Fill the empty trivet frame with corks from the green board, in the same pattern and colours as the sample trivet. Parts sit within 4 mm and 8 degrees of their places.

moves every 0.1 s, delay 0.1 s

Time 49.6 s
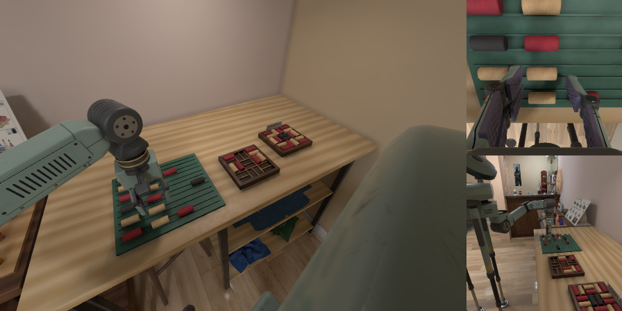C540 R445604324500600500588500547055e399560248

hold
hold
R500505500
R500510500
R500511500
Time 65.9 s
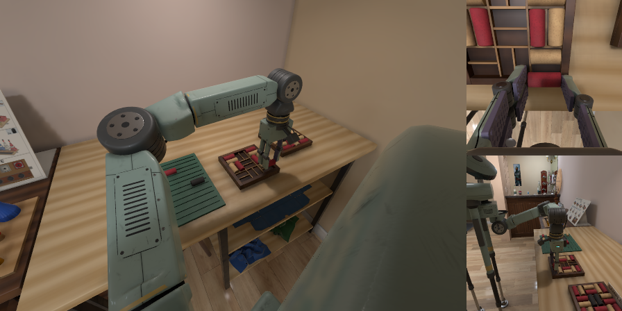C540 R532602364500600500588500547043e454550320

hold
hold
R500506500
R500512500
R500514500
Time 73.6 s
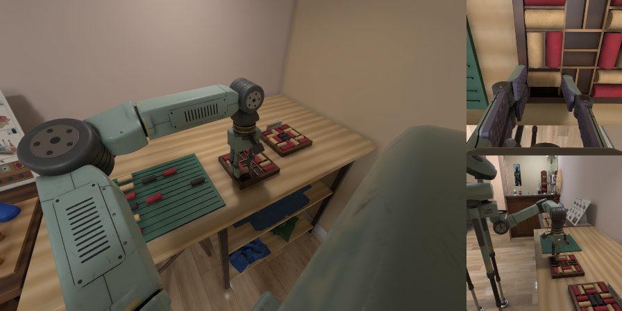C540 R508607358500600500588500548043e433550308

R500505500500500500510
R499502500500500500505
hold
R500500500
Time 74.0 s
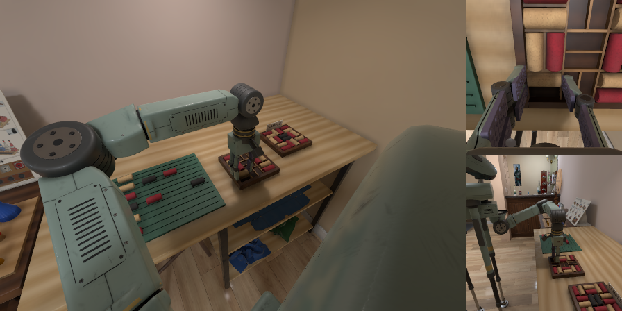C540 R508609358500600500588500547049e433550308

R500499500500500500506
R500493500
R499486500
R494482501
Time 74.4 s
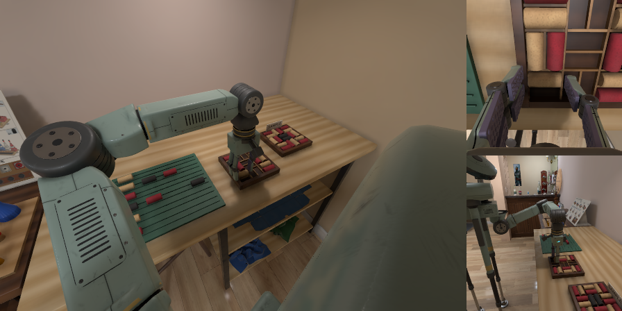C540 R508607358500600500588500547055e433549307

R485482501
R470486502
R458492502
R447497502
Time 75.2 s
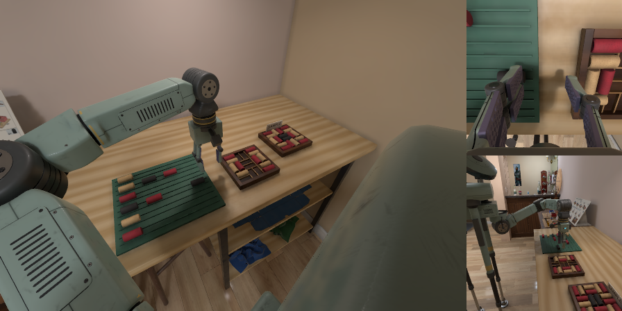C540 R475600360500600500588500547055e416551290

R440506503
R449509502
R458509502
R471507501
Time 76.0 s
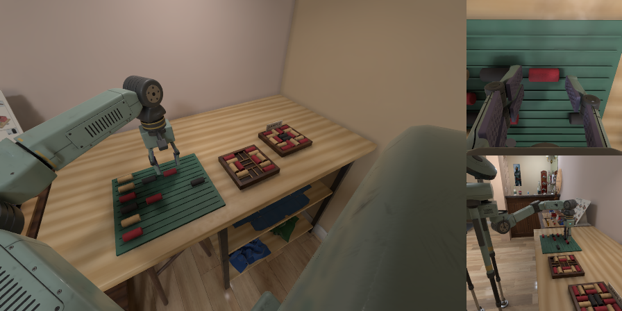C540 R444604362500600500588500547055e409557280

hold
R501505499
R501510498
R501511499
R501509500500500500496
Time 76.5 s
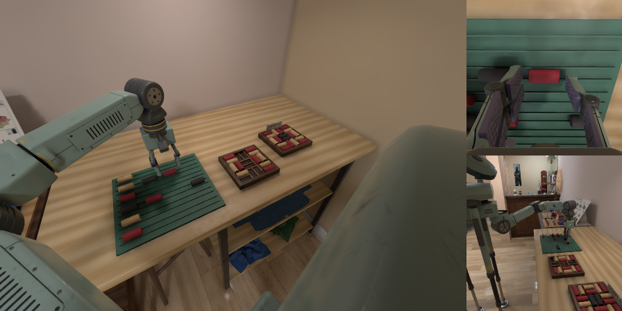C540 R445607362500600500588500547055e408558280

R500506500
R500503500500500500486
R500501500
hold
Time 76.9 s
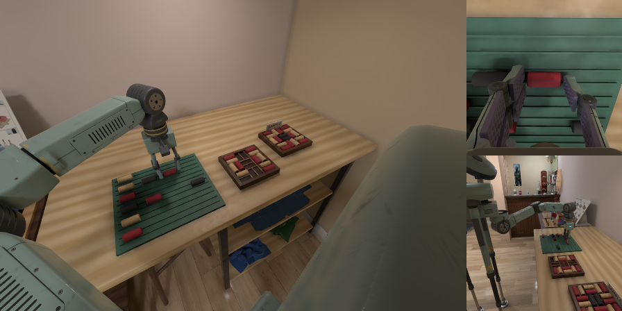C540 R445609362500600500588500548044e408559280

hold
R500499500
R500493500500500500495
R501487500
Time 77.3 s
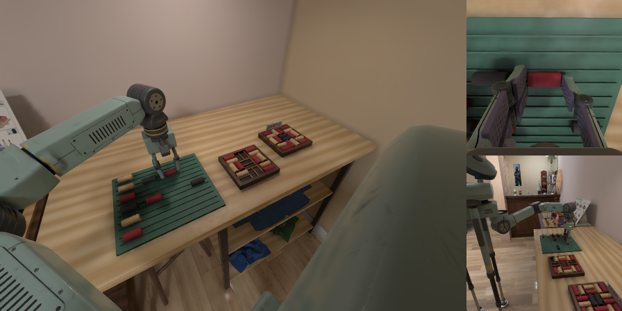C540 R445609361500600500588500547044e408558280

R507482499
R515482498
R530485496e508487507
R544490495e511487512
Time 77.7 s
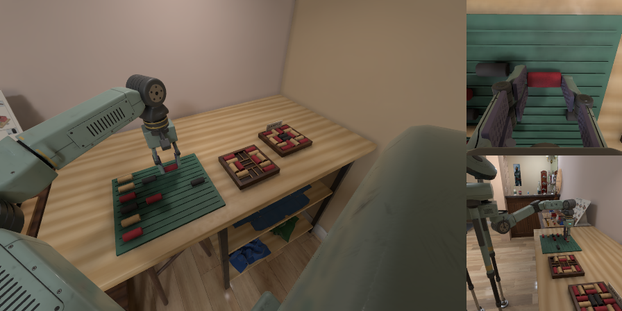C540 R449602361500600500588500548043e410554281

R555495494
R560498493
R563500493
R565500492
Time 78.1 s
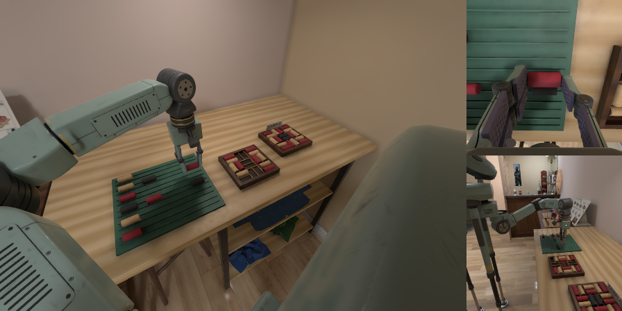C540 R473600358499600500588501548043e417549290

R563500492
R562501493
R555503494
R543505495e519511525
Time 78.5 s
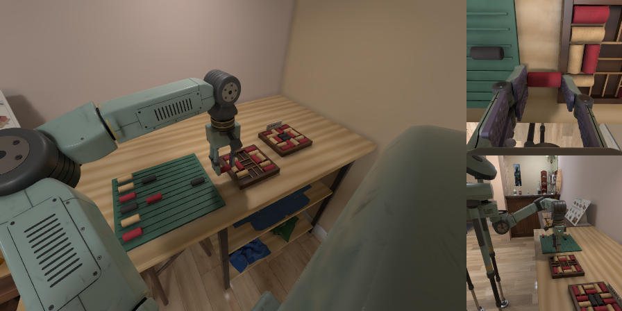C540 R499600354499600500588501547043e429546302

R530506496e512515519
R518506498
R508503499
hold
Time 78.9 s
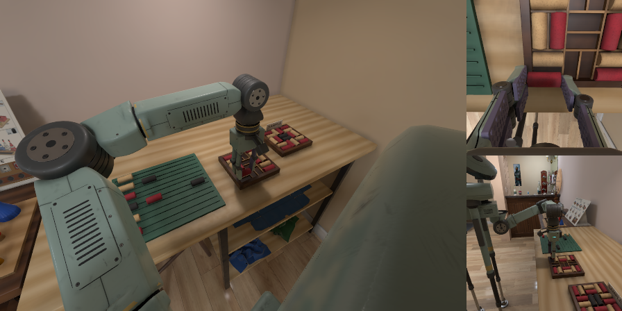C540 R511602353500600500588500547043e433550308

R500500500
hold
R500501500
R500506501
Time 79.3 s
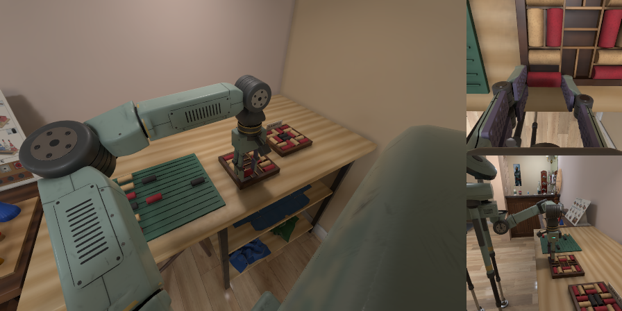C540 R511602353500600500588500548043e433550308

R500511501
R500513500
R500512500
R500509500
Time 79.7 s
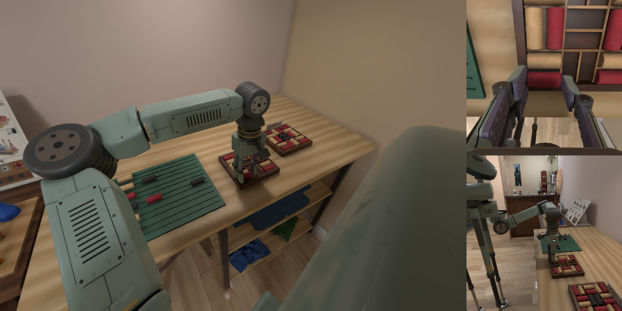C540 R511607353500600500588500548043e433552308

R500505500500500499510
R500502500500500499505
hold
hold
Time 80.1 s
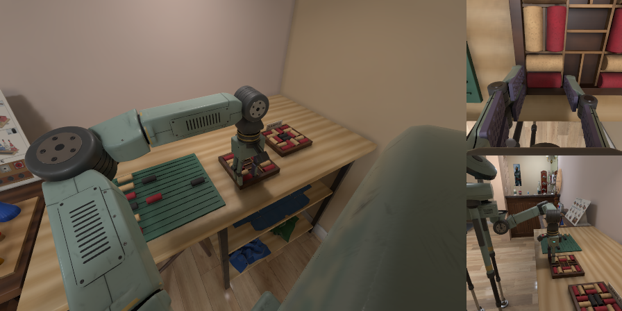C540 R511609353500600500588500548049e432553308

R500499500500500500506
R500493500
R499487500
R494482498
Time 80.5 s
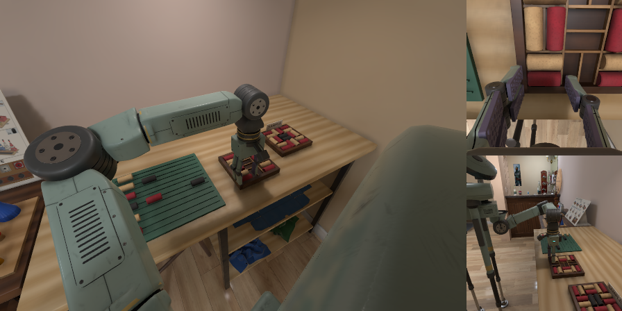C540 R511606353500600500588500548055e433552308

R486482496
R473486492
R461492489
R451497487
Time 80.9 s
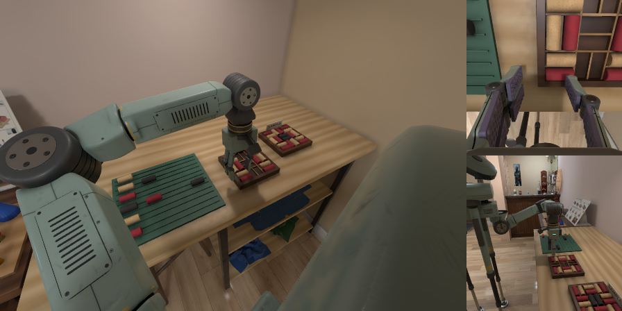C540 R500600350501600500588499548055e425550300

R446499485500501500500
R445500485
R444500484
R443501484
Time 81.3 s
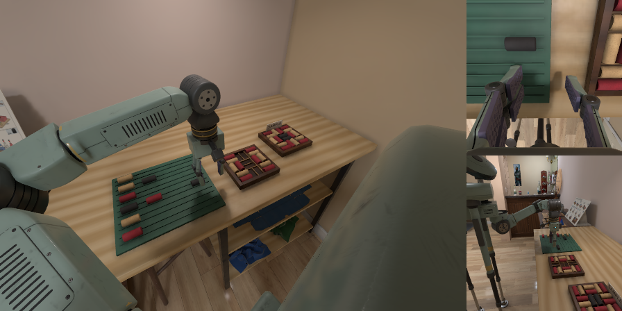C540 R477600344501600501588499547055e411555283

R444501485
R445503485e482505456
R445506485e488493454
R452508486
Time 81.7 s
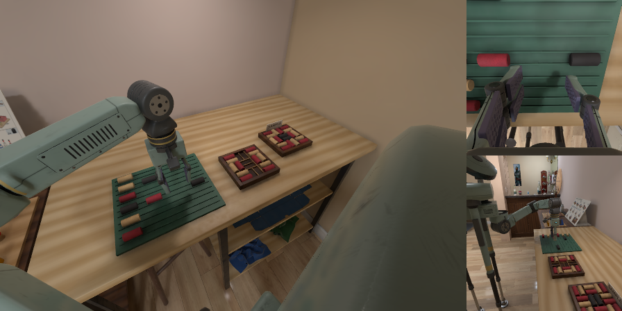C540 R453601338501600500588499547055e402557264

R461508489
R474507493500501501500
R484505496
R493503498
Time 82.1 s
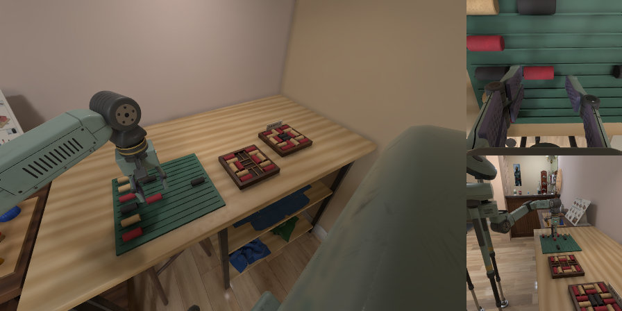C540 R440604334500600500589499546055e400559255

hold
hold
hold
R501505500500499500500
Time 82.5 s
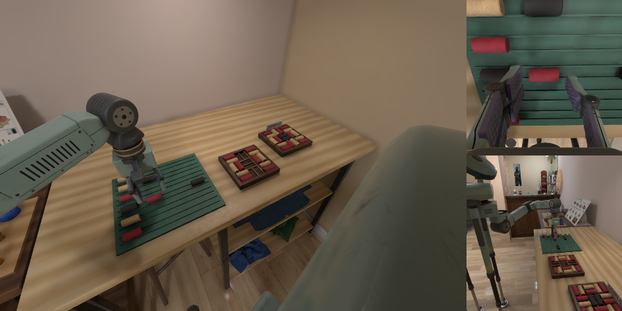C540 R440604334500600500589500546055e400559254

R501510499
R500511500499499500500
R500509500500499500496
R500505500
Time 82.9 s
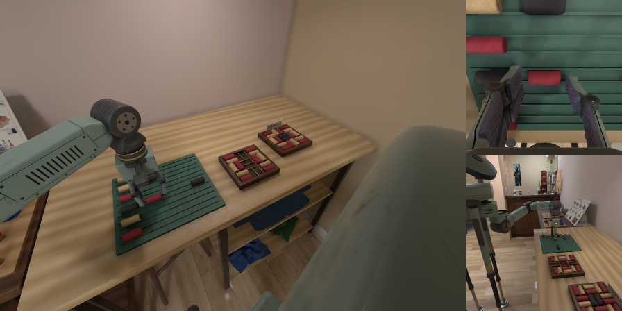C540 R440608334500600500588500547054e399561254

R500503500500500500486
hold
R500501500
hold
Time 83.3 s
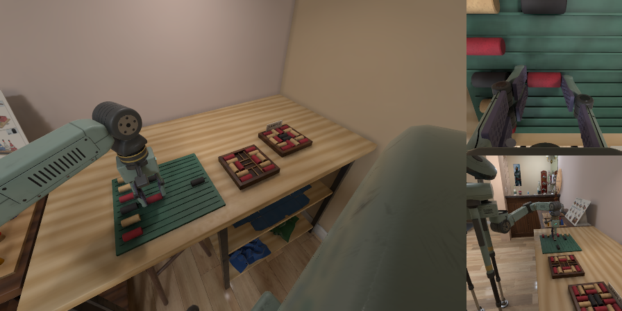C540 R440609334500600500588500547044e399561254

R500499500
R500494500500500500495
R501487501500499500500
R505482504500497500500
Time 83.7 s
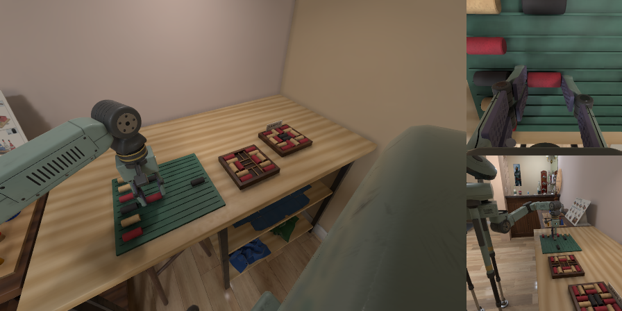C540 R440606334500600500588500548044e400560255

R512481508500493500500
R523485516500486500500
R534490525500479500500
R542495531500473500500
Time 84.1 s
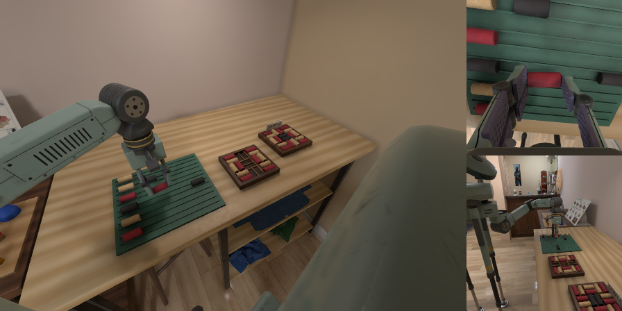C540 R449600341500600500577500564043e404553264

R545499533500471500500
R547500534501470500500
R548500535501470500500e525496547
R548500535501469500500e527501547
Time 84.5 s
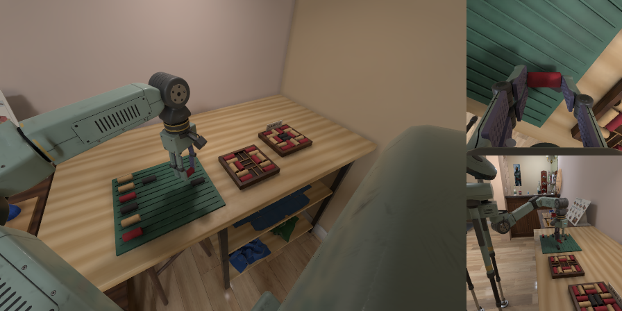C540 R469599355500600499542501591043e414547284

R548501535501469500500
R548500535501469500500e534502544
R548500534501469500500e536506542
R548501535501469499500e541503540
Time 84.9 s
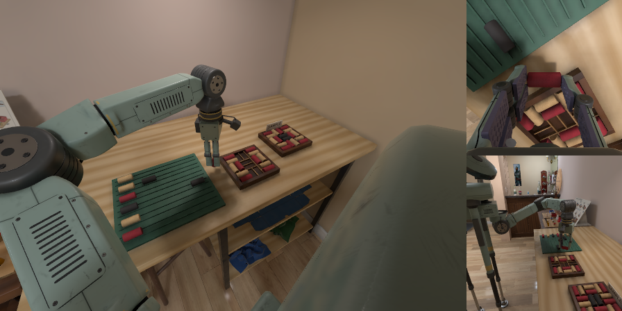C540 R490600369500600499498501600043e429548303

R547501535501470500500e544498534
R540502530501474500500e540499528
R534505525501478500500
R522507517502485500500
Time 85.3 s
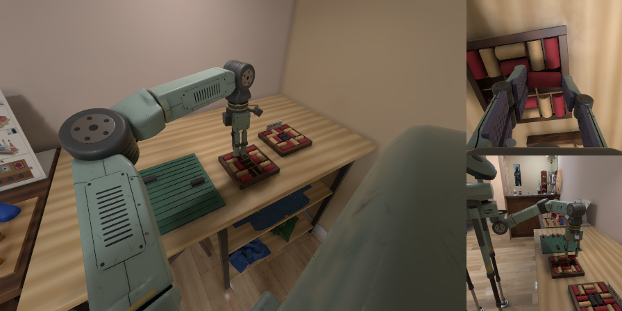C540 R507601381500600499460501592043e447548316

R514506511501491500500
R505503505501496500500
hold
hold
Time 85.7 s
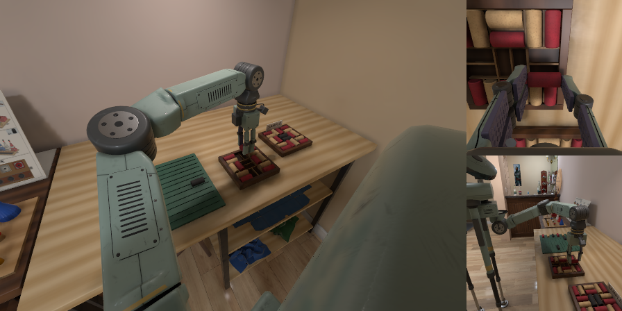C540 R511602384500600500452500588043e451549318

hold
R501504499
R501508499
R500510500
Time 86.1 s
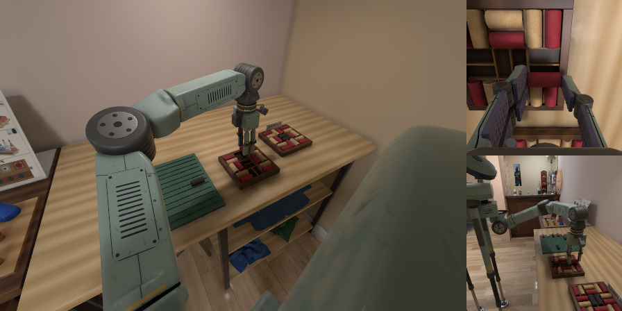C540 R511604384500600500453500588043e450549318

R500509500
R500507500
R500504500500499500510
R500502500500499499505
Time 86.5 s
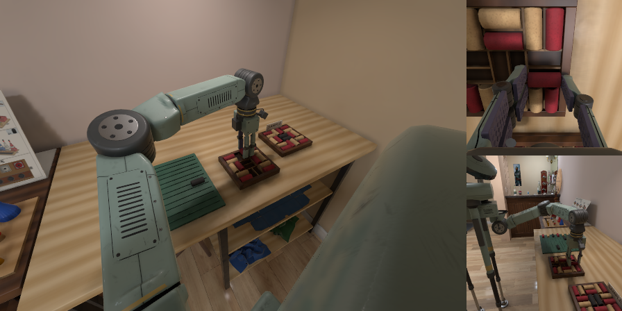C540 R511607384500600500452500588043e450551318

hold
hold
hold
hold
